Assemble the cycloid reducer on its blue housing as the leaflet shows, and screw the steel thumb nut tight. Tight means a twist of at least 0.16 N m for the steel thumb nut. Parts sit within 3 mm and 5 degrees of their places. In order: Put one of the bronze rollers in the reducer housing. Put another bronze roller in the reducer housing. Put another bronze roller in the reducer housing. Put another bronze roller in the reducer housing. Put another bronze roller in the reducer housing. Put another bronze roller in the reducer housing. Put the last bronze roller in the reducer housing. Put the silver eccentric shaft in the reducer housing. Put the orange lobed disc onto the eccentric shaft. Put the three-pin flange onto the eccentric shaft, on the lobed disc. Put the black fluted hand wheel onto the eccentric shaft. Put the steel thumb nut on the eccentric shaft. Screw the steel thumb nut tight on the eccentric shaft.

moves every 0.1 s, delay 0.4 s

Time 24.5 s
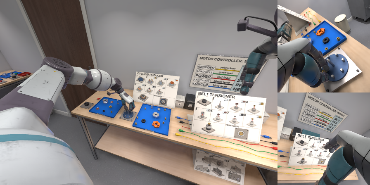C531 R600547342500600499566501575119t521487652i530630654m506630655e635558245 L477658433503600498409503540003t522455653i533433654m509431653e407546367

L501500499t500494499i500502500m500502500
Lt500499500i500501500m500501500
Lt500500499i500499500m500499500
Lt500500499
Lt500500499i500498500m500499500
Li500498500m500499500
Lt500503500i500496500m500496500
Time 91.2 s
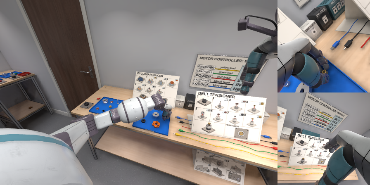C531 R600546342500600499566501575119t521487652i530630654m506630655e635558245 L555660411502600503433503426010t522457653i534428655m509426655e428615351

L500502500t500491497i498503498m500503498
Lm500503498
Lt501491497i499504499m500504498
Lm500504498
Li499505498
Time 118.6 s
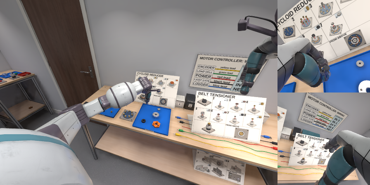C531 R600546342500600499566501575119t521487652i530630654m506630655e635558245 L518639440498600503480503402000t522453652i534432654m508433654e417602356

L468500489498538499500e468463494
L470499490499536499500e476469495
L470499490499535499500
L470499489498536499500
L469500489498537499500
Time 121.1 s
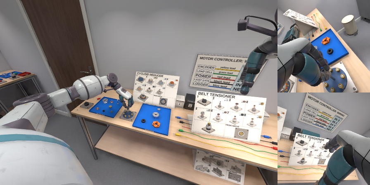C531 R600546342500600499566501575119t521487652i530630654m506630655e635558245 L477642424506600501405505531001t522454653i534432655m508432655e384580348

L500504500
L500505500
L500506500
L500506500
L500506500
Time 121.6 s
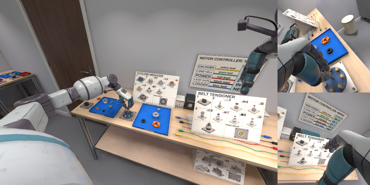C531 R600546342500600499566501575119t521487652i530630654m506630655e635558245 L478643424506600501405505531001t522454653i534432655m508432655e384581348

L500505500
L500505500
L500505500
L500506500
L500506500
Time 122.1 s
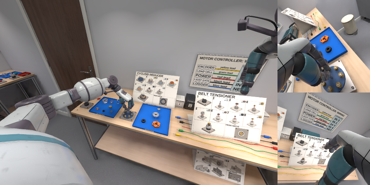C531 R600546342500600499566501575119t521487652i530630654m506630655e635558245 L477647424506600501405505531001t522454653i534432655m508432655e384582348

L501506500
L501505500
L500505500
L500506500t500493498
L500506500
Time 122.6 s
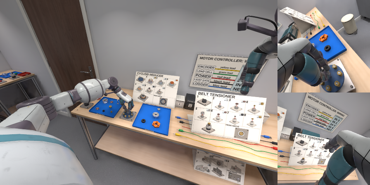C531 R600546342500600499566501575119t521487652i530630654m506630655e635558245 L477649424506600501405505531001t522454653i534432655m508432655e385583348

L500506500
L500505500e499498500
L500504499
hold
L501501500
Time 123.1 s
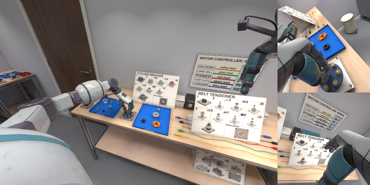C531 R600546342500600499566501575119t521487652i530630654m506630655e635558245 L477652424506600501405505531001t522454653i534432655m508433655e386585348

L500500500m500504498
Lt500492497
hold
Li499504498
hold
hold
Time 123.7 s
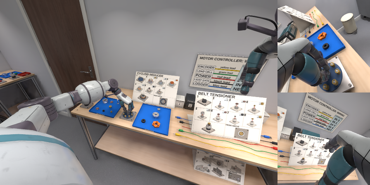C531 R600546342500600499566501575119t521487652i530630654m506630655e635558245 L477653424506600501405505531001t522454653i534432655m509433655e385584348

Lt500495498i500503499m500502499
L501499500t500499500i500501500m500501500
Lt500501500i500499500m500499500
hold
Li500499500m500499500
L500498500t500501500i500499500m500498500
L500493500t500503500i500496500m500496500
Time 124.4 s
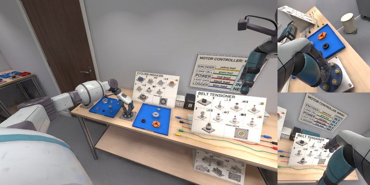C531 R600546342500600499566501575119t521487652i530630654m506630655e635558245 L477653424506600501405505531002t522454653i534432654m509433654e385584348

L501486499t500507500i500491500m500490500
L508478496t500510500i500489500m500488500
L518474491500501501500t500511500i500488500m500488500
L533480484500502501500t500511500i500489500m500489500
L546491479500503501500t500511500i500489500m500489500
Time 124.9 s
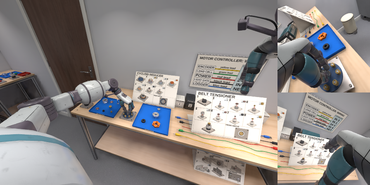C531 R600546342500600499566501575119t521487652i530630654m506630655e635558245 L478652424506600501405505531007t522457653i534430654m509430655e385584348

L553499476499503501500t500512500i500489500m500489500
L554500476499503501500t500512500i500489500m500489500e525516510
L553500476500503501500t500509500i500491500m500491500
L553500475500503501500t500505500
L553500475500503501500
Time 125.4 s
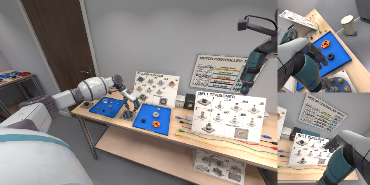C531 R600546342500600499566501575119t521487652i530630654m506630655e635558245 L489643418504600501406504533039t521472653i534413654m509412655e388584350

L553503475500503501500
L549510478500502501500
L542518481500502501500
L528524487500502501500
L514527493
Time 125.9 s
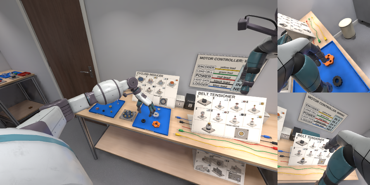C531 R600546342500600499566501575119t521487652i530630654m506630655e635558245 L516643406502600500408502538063t521484653i534400654m509400655e402593354

L504522498
L500516499
hold
hold
L500500500
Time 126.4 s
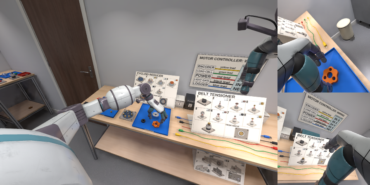C531 R600546342500600499566501575119t521487652i530630654m506630655e634558245 L533651397499600500409499541064t521484653i534400654m509400655e415601356

hold
hold
L501501500500501500500
L503503499
L504504499
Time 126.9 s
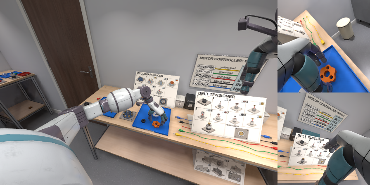C531 R600546342500600499566501575119t521487652i530630654m506630655e635558245 L534655397500600500409500541064t521484653i534400654m509400655e416603355

L502505499
L501505500e500498501
L500505500
L500504501
L499505500
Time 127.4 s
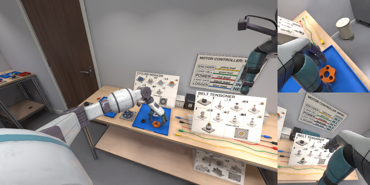C531 R600546342500600499566501575119t521487652i530630654m506630655e635558245 L535657397500600500409500542064t521484653i534400654m509400655e417604355

L500506500
L500505500
L500504500
hold
hold
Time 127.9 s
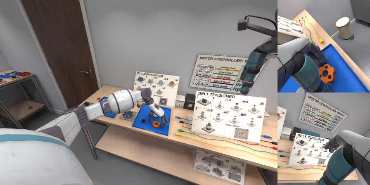C531 R600546342500600499566501575119t521487652i530630654m506630655e635558245 L535659397500600500409500542064t521484653i534400654m509400655e417604355

hold
L500502500t500496500i500502500m500502500
Lt500493500i500505500m500505500
L500503500
Lt500494500i500505500m500505500
L501504499i500505500m500505500
Lt500495500m500505500
Li500505500m500505500
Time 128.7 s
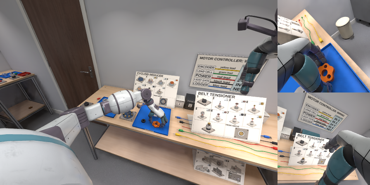C531 R600546342500600499566501575119t521487652i530630654m506630655e635558245 L535660397500600500409500542062t521483653i534402654m509401654e417604355

L500504500t500494500i500505500m500505500
Lt500499500i500505500m501500500
Li500506500
Li499506500
L499503500
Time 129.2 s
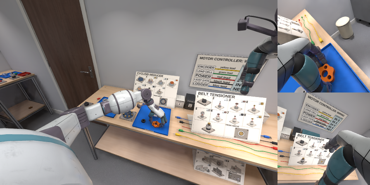C531 R600546342500600499566501575119t521487652i530630654m506630655e635558245 L535660397500600500409500542054t521482654i534407655m509409655e417604355

Lt500496499i499502499m500502499
Lt501492499i500504499m499503499
Lt501489499i500505499m499505499
L500500500
L500497500i499506499
L500493500
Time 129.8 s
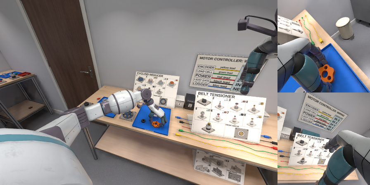C531 R600546342500600499566501575119t521487652i530630654m506630655e635558245 L535660397500600500409500542054t521483654i534409655m510408655e417604355

L499485501500497500500
L498478501500493500500
L492472504500488500500
L485469507500484499500
L475473511500481499500
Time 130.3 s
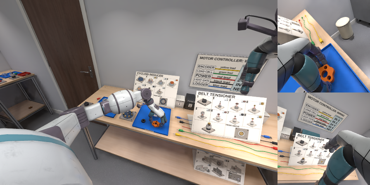C531 R600546342500600499566501575119t521487652i530630654m506630655e635558245 L535659397500600500409500542051t521480653i534410655m509409654e417604355

L467481515500480500500
L462490518499480500500
L461496519499480500500
L460500519500480500500
L460500519501479500500
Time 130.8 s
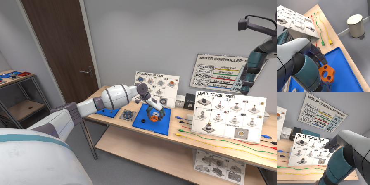C531 R600546342500600499566501575119t521487652i530630654m506630655e635558245 L529646400500600501402500521051t521481653i533410655m509409654e407597354

L460500518500479500500e465467489
L460500518500480500500
L461500519500480500500
L460501519500480500500
L461501519501480500500
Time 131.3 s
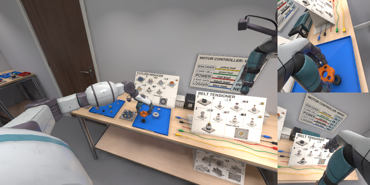C531 R600546342500600499566501575119t521487652i530630654m506630655e635558245 L510644409500600500401500485051t521481653i533410655m509409654e388585349

L463501517501481500500
L468501515500483500500
L474503512500486500500
L483507508500491500500
L492510504t499491499
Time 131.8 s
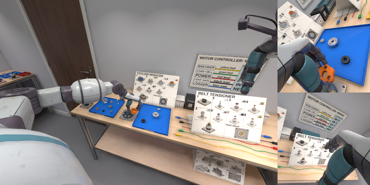C531 R600546342500600499566501575119t521487652i530630654m506630655e635558245 L490644419500600499412499452051t521481653i533410655m509409654e375568345

L498509501
hold
L500501500501500501500
L500500499
hold
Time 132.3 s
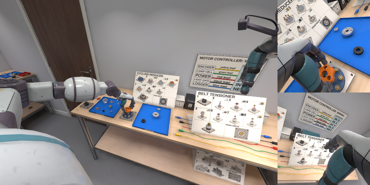C531 R600546342500600499566501575119t521487652i530630654m506630655e635558245 L479646424500600499424500435051t521481653i533410655m509409654e371558343

hold
L501501500
L502503501500499500500
L502504501
L502505501
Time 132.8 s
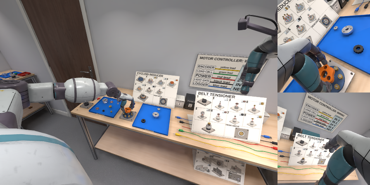C531 R600546342500600499566501575119t521487652i530630654m506630655e635558245 L479647424499600500424500435051t520480653i533410655m509409654e371559343

L500505500
L500506500
L499506500
L500506500
L500506500t502491499
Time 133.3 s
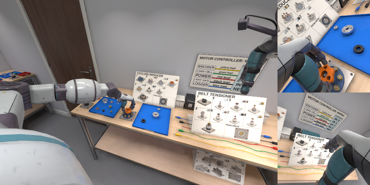C531 R600546342500600499566501575119t521487652i530630654m506630655e635558245 L479649424499600500425500434051t520480653i533410655m509409654e371561343

L500506500
L500506500
hold
hold
hold
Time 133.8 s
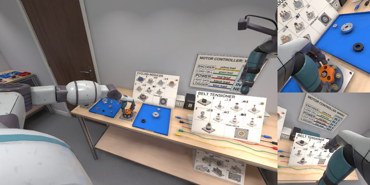C531 R600546342500600499566501575119t521487652i530630654m506630655e635558245 L479652424499600500425500434051t520480653i533410655m509409654e372563343

hold
L500501500
L501501499500500499500
L501502499
L500502500
hold
L500502500
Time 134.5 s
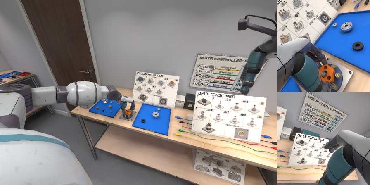C531 R600546342500600499566501575119t521487652i530630654m506630655e635558245 L479653424499600500425500434051t521480653i533410655m509409654e372564343

L500500500
hold
hold
hold
hold
Lt500491499
